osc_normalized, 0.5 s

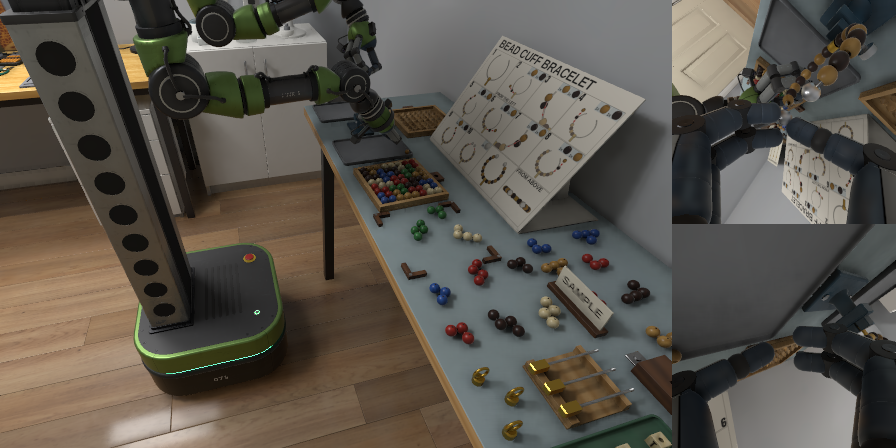R 559 -88 843, 36 66 -65, -58 71 40, 15, tips 0 -16 129, 12 15 131, -12 15 130. L 541 3 963, -13 -74 -66, 81 30 -50, 3, tips 0 11 129, 12 -11 131, -12 -8 130. Base. Camera 190 -990 1308, 20 75 -63, 97 -26 0

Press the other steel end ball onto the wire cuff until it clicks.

[0.009, -0.006, 0.014, 0.000, 0.000, 0.000, 0.77, 0.000, 0.000, 0.000, 0.000, 0.000, 0.000, 0.000, 0.000, 0.000, 0.000, -0.002, -0.003, 0.001, 0.003, 0.011, 0.98, 0.000, 0.000, 0.000, 0.000, 0.000, 0.000, 0.000, 0.000, 0.000, 0.000, 0.000, 0.000]
